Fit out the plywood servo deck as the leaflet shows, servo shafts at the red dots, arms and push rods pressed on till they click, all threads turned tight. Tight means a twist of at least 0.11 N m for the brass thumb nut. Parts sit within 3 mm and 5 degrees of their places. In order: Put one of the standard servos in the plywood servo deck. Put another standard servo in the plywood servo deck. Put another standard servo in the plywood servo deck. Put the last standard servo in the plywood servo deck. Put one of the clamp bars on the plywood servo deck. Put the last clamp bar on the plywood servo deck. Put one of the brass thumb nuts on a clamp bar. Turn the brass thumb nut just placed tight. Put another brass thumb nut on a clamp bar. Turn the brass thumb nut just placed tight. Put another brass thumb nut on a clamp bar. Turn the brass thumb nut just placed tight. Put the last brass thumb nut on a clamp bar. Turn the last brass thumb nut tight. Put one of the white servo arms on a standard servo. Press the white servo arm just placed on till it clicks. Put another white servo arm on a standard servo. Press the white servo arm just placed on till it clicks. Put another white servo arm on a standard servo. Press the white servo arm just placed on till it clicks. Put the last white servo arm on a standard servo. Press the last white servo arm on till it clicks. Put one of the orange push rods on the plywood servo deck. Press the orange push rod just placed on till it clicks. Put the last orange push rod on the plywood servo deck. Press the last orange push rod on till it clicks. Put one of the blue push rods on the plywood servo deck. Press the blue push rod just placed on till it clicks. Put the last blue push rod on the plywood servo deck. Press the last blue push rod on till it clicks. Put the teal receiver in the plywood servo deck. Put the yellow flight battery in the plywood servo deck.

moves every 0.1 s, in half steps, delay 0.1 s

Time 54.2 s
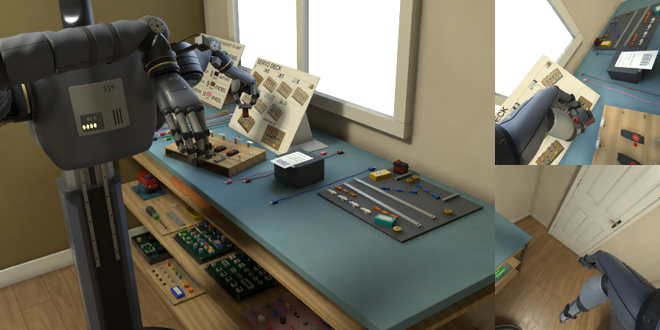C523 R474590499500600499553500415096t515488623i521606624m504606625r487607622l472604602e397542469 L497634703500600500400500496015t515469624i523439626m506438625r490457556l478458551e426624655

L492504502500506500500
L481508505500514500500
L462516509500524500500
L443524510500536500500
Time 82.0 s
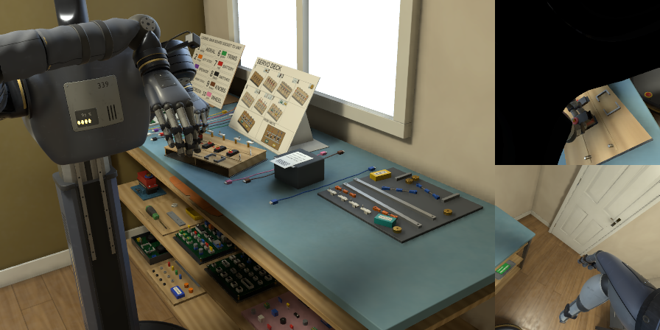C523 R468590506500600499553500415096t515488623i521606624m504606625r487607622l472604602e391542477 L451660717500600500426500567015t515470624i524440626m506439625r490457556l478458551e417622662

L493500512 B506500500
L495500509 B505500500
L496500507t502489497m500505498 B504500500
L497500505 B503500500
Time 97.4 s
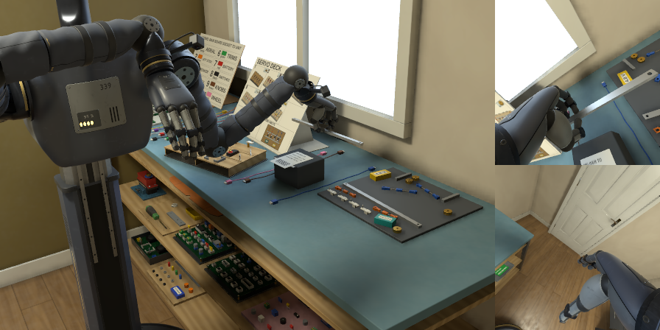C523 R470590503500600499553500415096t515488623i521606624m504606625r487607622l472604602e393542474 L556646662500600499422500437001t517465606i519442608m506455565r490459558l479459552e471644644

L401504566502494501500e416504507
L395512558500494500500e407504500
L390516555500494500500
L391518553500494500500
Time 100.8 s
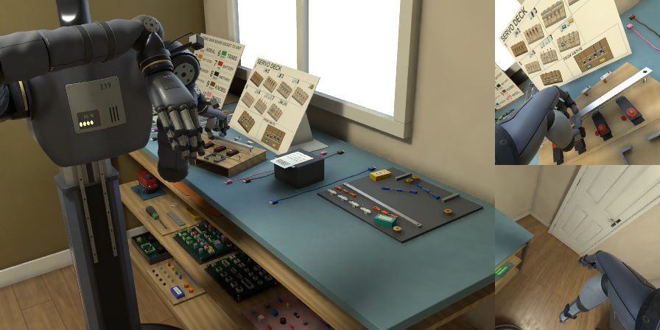C523 R470590503500600499553500415096t515488623i521606624m504606625r487607622l472604602e393542474 L472666708500600500433500426001t518465606i518442608m506455565r490458557l478459552e444654622

L499500502500502496500
hold
hold
hold
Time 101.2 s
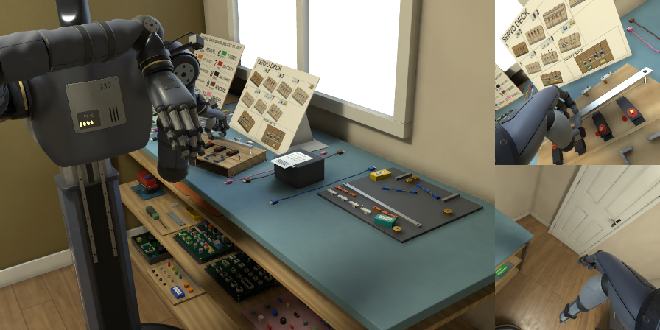C523 R470590503500600499553500415096t515488623i521606624m504606625r487607622l472604602e393542474 L472666708503600500433502426001t518465606i518442608m506455565r490458557l478459552e443654622

hold
hold
L500500500
L500504500
L500508500
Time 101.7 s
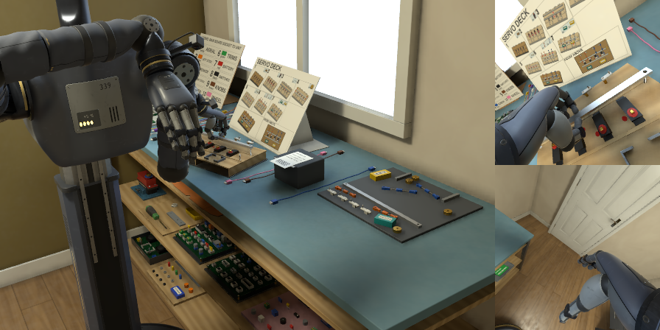C523 R470590503500600499553500415096t515488623i521606624m504606625r487607622l472604602e393542474 L472666708503600500433502426001t518465606i518442608m506455565r490458557l478459552e443654622

L498508499
L498506499
L500504500
hold
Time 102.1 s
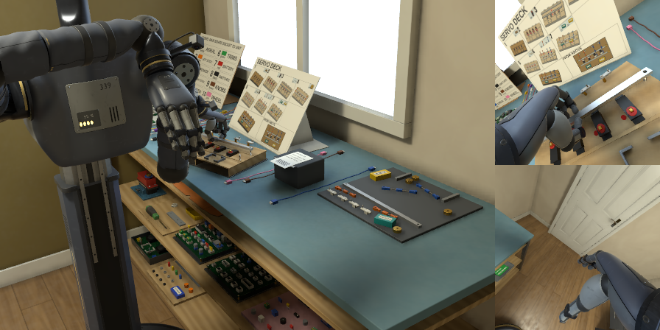C523 R470590503500600499553500415096t515488623i521606624m504606625r487607622l472604602e393542474 L471668708503600500433502426001t518465606i518442608m506455565r490458557l478459552e443654622

L500500500
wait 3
L500504500
L500510500
L499516497
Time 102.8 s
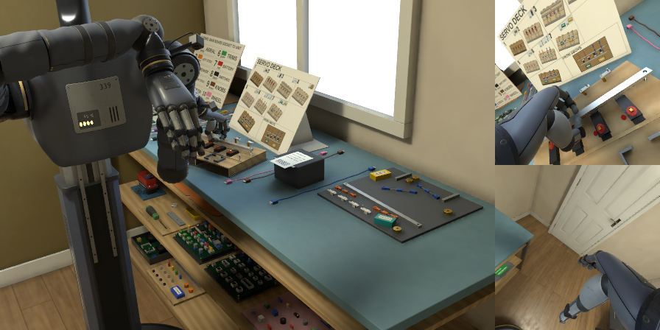C523 R470590503500600499553500415096t515488623i521606624m504606625r487607622l472604602e393542474 L472669708503600500433502426001t518465606i518442608m506455565r490458557l478459552e443654621

L499518497
L500514500
L500510500
hold
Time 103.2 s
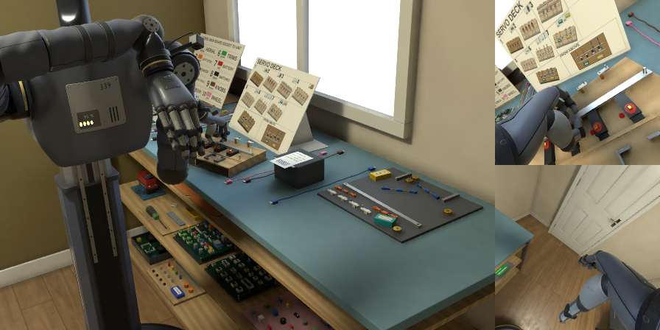C523 R470590503500600499553500415096t515488623i521606624m504606625r487607622l472604602e393542474 L472672708503600500433502426001t518465606i518442608m506455565r490458557l478459552e443654620

hold
hold
hold
hold
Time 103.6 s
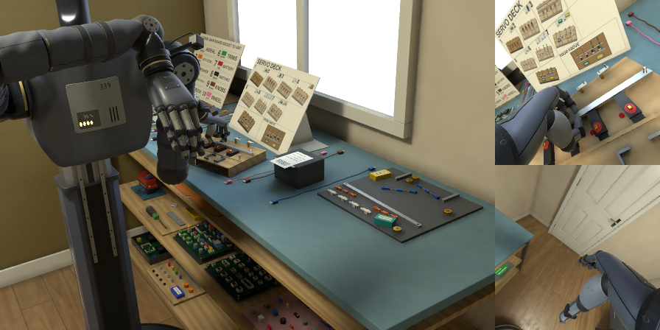C523 R470590503500600499553500415096t515488623i521606624m504606625r487607622l472604602e393542474 L472672708503600500433502426001t518465606i518442608m506455565r490458557l478459552e443654620

L498504499500498500500
hold
L498506499
hold
hold
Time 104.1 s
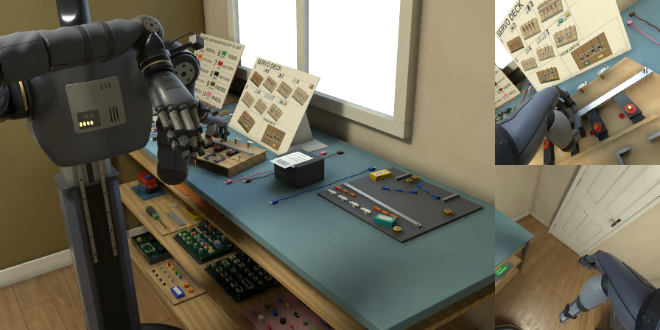C523 R470590503500600499553500415096t515488623i521606624m504606625r487607622l472604602e393542474 L472672708503600501433502426001t518465606i518442608m506455565r490458557l478459552e443654619

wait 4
L498506499i501505498
hold
hold
L498506499500498500500
hold
L498506499
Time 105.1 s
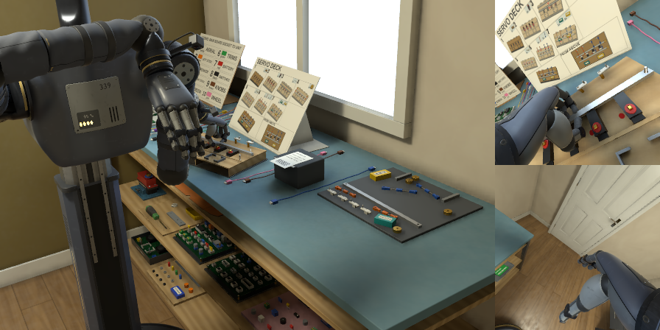C523 R470590503500600499553500415096t515488623i521606624m504606625r487607622l472604602e393542474 L472672708503600501434503425001t518465606i519443607m506455565r490458557l478459552e444654619

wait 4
L498506499500500500500
hold
L498506499500498500500
hold
hold
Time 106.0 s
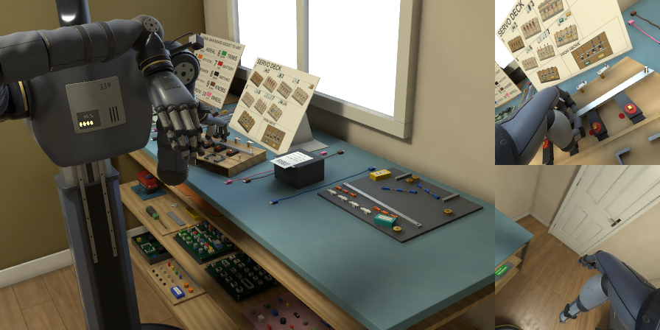C523 R470590503500600499553500415096t515488623i521606624m504606625r487607622l472604602e393542474 L472673708503600501434503425001t518465606i519443607m506455565r490458557l478459552e444655619

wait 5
L498508499500498500500
hold
hold
hold
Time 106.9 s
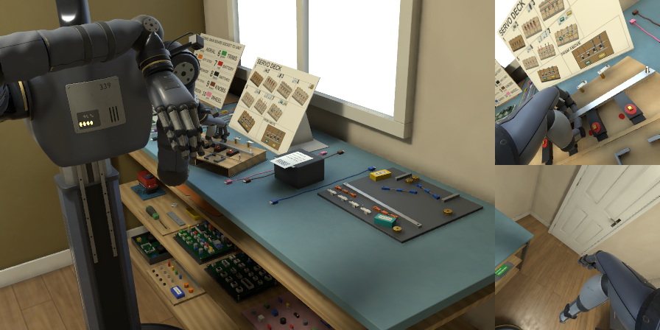C523 R470590503500600499553500415096t515488623i521606624m504606625r487607622l472604602e393542474 L471673708504600502435504424001t518465606i519443607m506455565r490458557l478459552e444655618

hold
hold
hold
hold
hold
hold
L498506499500498500500
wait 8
L498506499500498500500
hold
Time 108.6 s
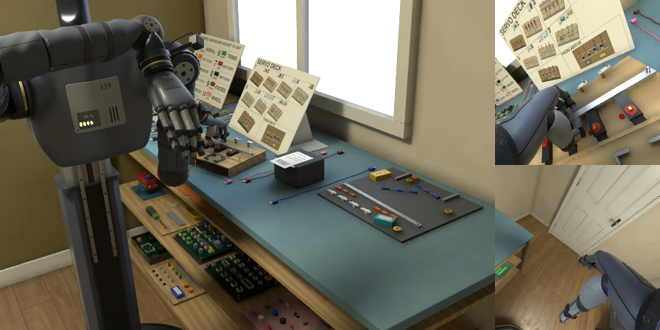C523 R470590503500600499553500415096t515488623i521606624m504606625r487607622l472604602e393542474 L471673708504600502436504423001t518465606i519443607m506455565r490458557l478459552e444655618

hold
L498506499500500500500
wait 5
L498506499500498500500
hold
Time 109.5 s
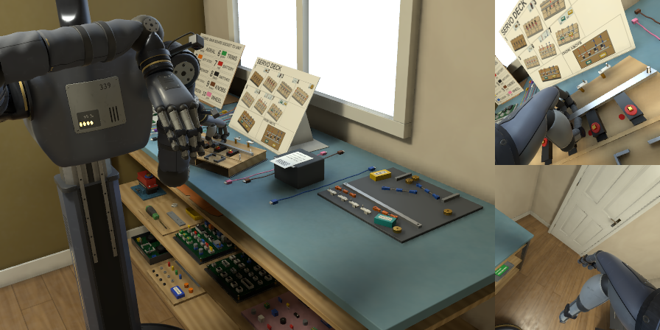C523 R470590503500600499553500415096t515488623i521606624m504606625r487607622l472604602e393542474 L471673708504600503436505423001t518465606i519443607m506455565r490458557l478459552e444655617

hold
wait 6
L498506499500498500500
hold
hold
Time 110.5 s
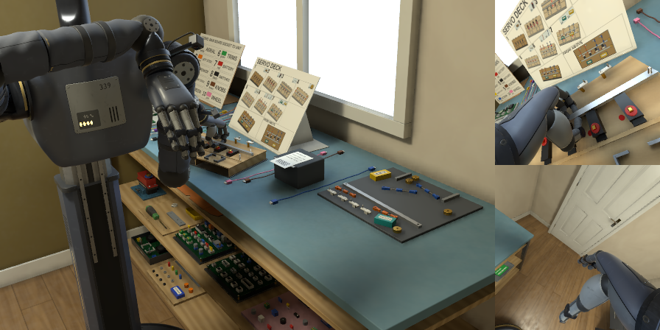C523 R470590503500600499553500415096t515488623i521606624m504606625r487607622l472604602e393542474 L471673708504600503438505422001t518465606i519443607m506455565r490458557l478459552e445655617

hold
hold
hold
L500504500500500500500
hold
hold
L498504499500498500500
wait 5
L500506500t500499500i500502499
Lt500499500i500501500
Lt500502500i500498500
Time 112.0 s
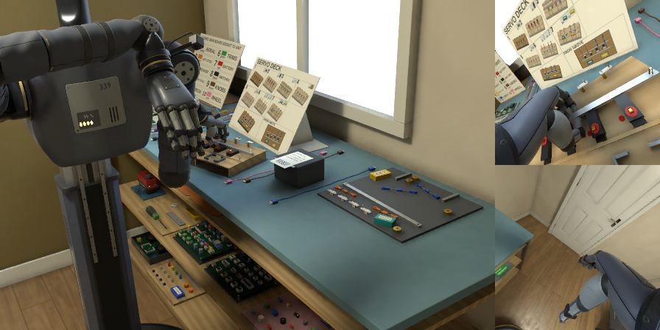C523 R470590503500600499553500415096t515488623i521606624m504606625r487607622l472604602e393542474 L472673708504600504438506422001t517466606i519443607m506455565r490458557l478459552e445655616

Lt500503500i500497500
Lt500504500i499496500
Lt500504501i499496500
Lt500504501
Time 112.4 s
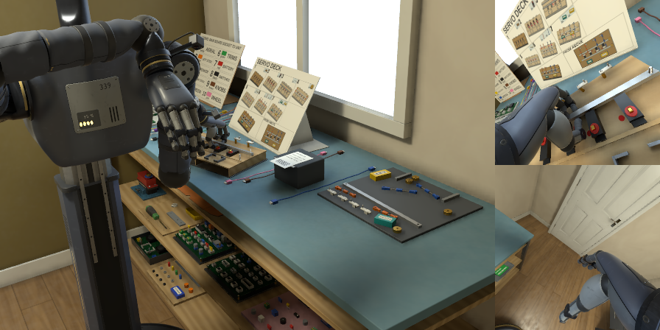C523 R470590503500600499553500415096t515488623i521606624m504606625r487607622l472604602e393542474 L472674708504600504438505421005t517468605i518439607m506455565r490458557l478459552e445655616

Lt500504501i500499500
Lt500504501
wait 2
L499498502
L501498503
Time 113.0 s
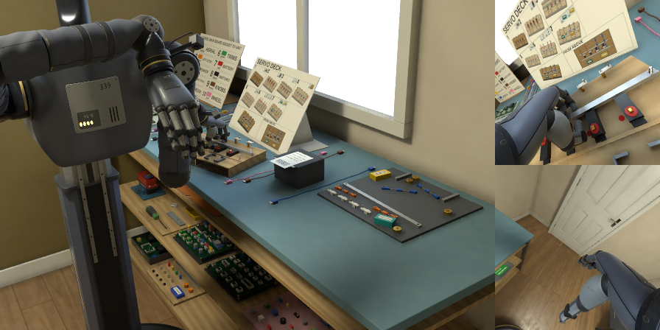C523 R470590503500600499553500415096t515488623i521606624m504606625r487607622l472604602e393542474 L472674708504600503438505421009t517471605i518437607m506455565r490458557l478459552e445655616

L504496505t500502501
L506496506t500501501
L504500505t500498500i500499500m500501503r500500502l500500502
Li500498501m500501505r500501504l501502503
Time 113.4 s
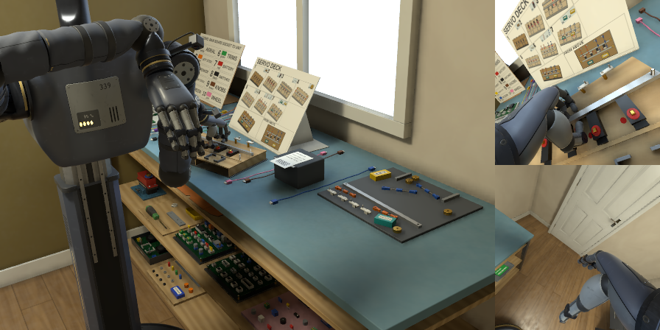C523 R470590503500600499553500415096t515488623i521606624m504606625r487607622l472604602e393542474 L472673709504600504438505421011t517473606i518437607m506455565r490458557l478459552e445655617

L498502499m500500506r500501503l500502505
L497502498m500500505
L496502495r500500502l500500502
L496502495l501500501
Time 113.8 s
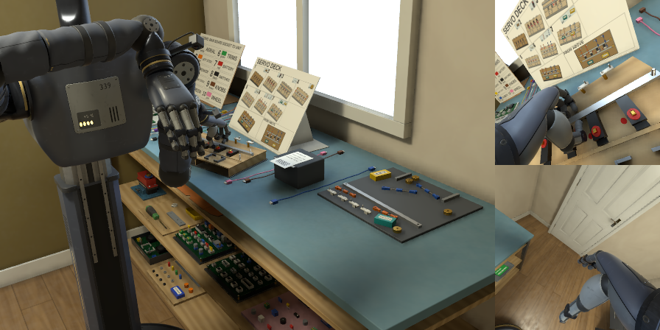C523 R470590503500600499553500415096t515488623i521606624m504606625r487607622l472604602e393542474 L472673709504600504438505421009t517471606i518436608m506456571r490459561l478461557e445655617

Lr500500502
L498500499r500500502
Lt500501501
Lr500501501
hold
Lt500501501
hold
